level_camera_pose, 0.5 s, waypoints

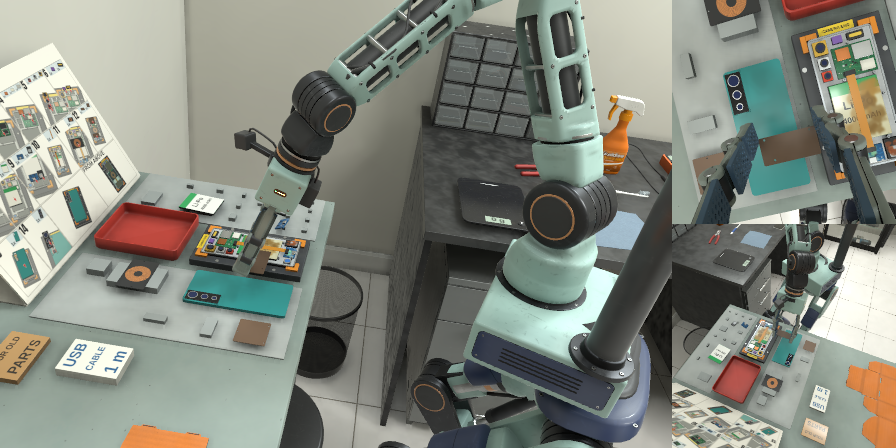R -78 546 733, -33 94 4, 12 0 99, 59. Base. Camera 1444, 6 55 83, 99 -11 0
R480636433467594504512500599059 B500500500

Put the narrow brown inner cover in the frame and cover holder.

R468642409466594504512500599048
